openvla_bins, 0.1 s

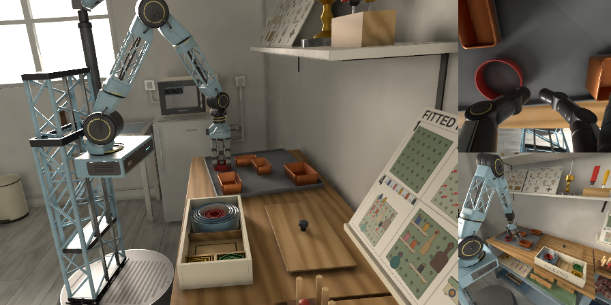R -36 29 1650, 5 96 27, 4 27 -96, 12, tips 0 -19 176, 30 122 159, 0 17 178, -30 124 157. Camera 604, -6 -95 -30

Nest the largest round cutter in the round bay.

128 128 131 128 128 127 21 128 128 128 128 128 128 128 128 128 128 128 128
